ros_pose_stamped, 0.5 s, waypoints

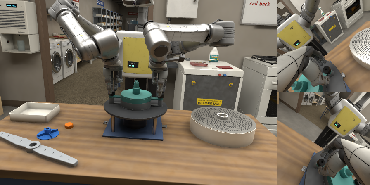R 551 -100 982, 0 1 -100, -100 10 1, 35, tips 14 25 134, 26 76 136, 7 77 135, -11 44 71. L 551 109 982, 0 1 -100, 100 -10 0, 46, tips 13 -19 134, 25 -81 135, 6 -81 135, -11 -43 71. Base. Camera 1382 57 1245, -95 -5 -31, -6 100 4
right_pose: {position: {x: 0.5514, y: -0.1003, z: 0.9819}, orientation: {x: -0.672, y: 0.740, z: 0.004, w: 0.001}}
right_gripper: {position: 0.0350}
right_thumb: {thumb_x: 0.0144, thumb_y: 0.0251, thumb_z: 0.1342}
right_index: {index_x: 0.0256, index_y: 0.0760, index_z: 0.1356}
right_middle: {middle_x: 0.0067, middle_y: 0.0767, middle_z: 0.1355}
right_ring: {ring_x: -0.0108, ring_y: 0.0439, ring_z: 0.0713}
left_pose: {position: {x: 0.5512, y: 0.1089, z: 0.9819}, orientation: {x: -0.741, y: -0.672, z: -0.001, w: 0.004}}
left_gripper: {position: 0.0458}
left_thumb: {thumb_x: 0.0135, thumb_y: -0.0193, thumb_z: 0.1339}
left_index: {index_x: 0.0254, index_y: -0.0813, index_z: 0.1354}
left_middle: {middle_x: 0.0064, middle_y: -0.0813, middle_z: 0.1354}
left_ring: {ring_x: -0.0108, ring_y: -0.0435, ring_z: 0.0710}
base: {forward: 0.0000, left: 0.0000, turn_left: 0.000}

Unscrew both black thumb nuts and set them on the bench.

right_pose: {position: {x: 0.5515, y: -0.1005, z: 0.9741}, orientation: {x: -0.672, y: 0.740, z: 0.004, w: 0.001}}
right_gripper: {position: 0.0182}
right_thumb: {thumb_x: 0.0159, thumb_y: 0.0326, thumb_z: 0.1342}
right_index: {index_x: 0.0256, index_y: 0.0644, index_z: 0.1356}
right_middle: {middle_x: 0.0067, middle_y: 0.0670, middle_z: 0.1355}
right_ring: {ring_x: -0.0108, ring_y: 0.0441, ring_z: 0.0714}
left_pose: {position: {x: 0.5513, y: 0.1096, z: 0.9748}, orientation: {x: -0.741, y: -0.672, z: -0.001, w: 0.003}}
left_gripper: {position: 0.0306}
left_thumb: {thumb_x: 0.0148, thumb_y: -0.0248, thumb_z: 0.1339}
left_index: {index_x: 0.0254, index_y: -0.0721, index_z: 0.1354}
left_middle: {middle_x: 0.0064, middle_y: -0.0715, middle_z: 0.1354}
left_ring: {ring_x: -0.0108, ring_y: -0.0435, ring_z: 0.0711}
base: {forward: -0.0001, left: 0.0000, turn_left: 0.000}
